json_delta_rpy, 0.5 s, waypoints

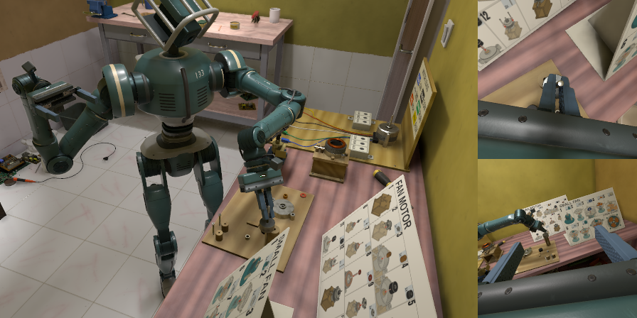R 282 -352 380, 85 53 -7, 53 -85 -2, 110. L 650 51 154, 60 -3 -80, -6 -100 -1, 7. Base. Camera 1212 -329 804, -73 37 -57, 44 90 3

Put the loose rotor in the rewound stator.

{"right": {"position": {"x": 0.1, "y": -0.1, "z": -0.1}}, "left": {"position": {"x": -7.9, "y": 9.4, "z": 113.9}, "rotation": {"roll": -0.1, "pitch": 0.1, "yaw": 2.9}}}
